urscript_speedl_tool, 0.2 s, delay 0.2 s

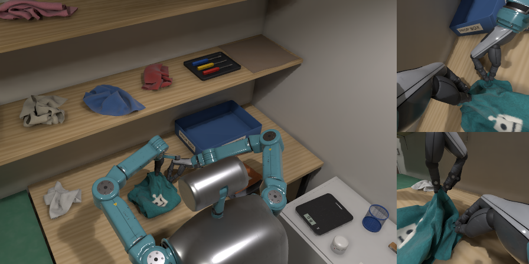R -82 1257 1130, -50 76 -42, -75 -14 64, 0, tips 14 39 125, 21 50 126, 4 50 126. L -137 1181 1101, -9 97 -21, 12 -20 -97, 0, tips 15 -37 126, 21 -50 125, 8 -51 125. Base. Camera 1311, 3 65 76, 100 -4 0

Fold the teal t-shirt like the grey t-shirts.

speedl(in_tool([0.043, 0.041, 0.046, 0.02, 0.24, 0.05]), a=5) # right
rq_move(255) # right
set_thumb([0.000, 0.000, 0.000]) # right
set_index([0.000, 0.000, 0.000]) # right
set_middle([0.000, 0.000, 0.000]) # right
speedl(in_tool([-0.016, 0.036, -0.018, 0.09, -0.09, 0.00]), a=5) # left
rq_move(255) # left
set_thumb([0.000, 0.000, 0.000]) # left
set_index([0.000, 0.000, 0.000]) # left
set_middle([0.000, 0.000, 0.000]) # left
set_base([0.000, 0.000, 0.00])
